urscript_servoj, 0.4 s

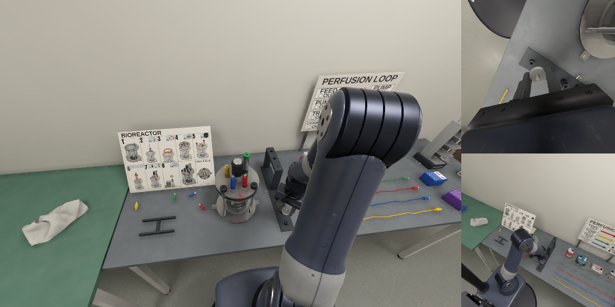R joints 22 30 115 0 35 18, 362 -119 101, 0 0 -100, 64 77 0, 31. Torso joints 533. Base. Head -7 44. Camera 23 143 763, 72 -8 -69, -11 -99 0
servoj([0.3754, 0.5272, 2.0081, -0.0046, 0.6039, 0.3171])
rq_move(183)
set_torso([0.533])
set_base([0.000, 0.000, 0.0000])
set_head([-0.1147, 0.7603])

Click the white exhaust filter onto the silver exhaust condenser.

servoj([0.2273, 0.3556, 1.8756, -0.0002, 0.9108, 0.4613])
rq_move(254)
set_base([0.000, 0.000, 0.0003])
